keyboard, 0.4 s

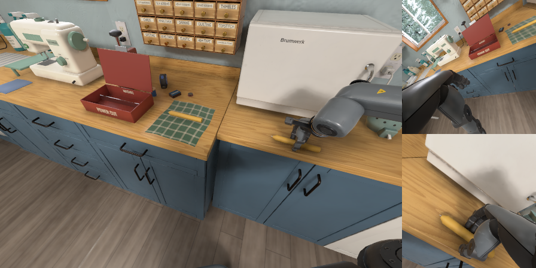R 346 432 391, 0 100 0, 43 0 90, 40, tips 17 19 124, 26 75 125, 6 75 125, -15 75 121. L -536 249 138, 0 100 0, 14 0 -99, 96, tips 17 13 122, 29 -106 123, 6 -107 125, -18 -107 121. Base. Head -8 45. Camera 1329, 0 71 71, 100 0 0

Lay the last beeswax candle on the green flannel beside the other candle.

R> x13 thumb 0 5 0 index 0 -5 0 middle 0 -7 0 ring 0 -7 0
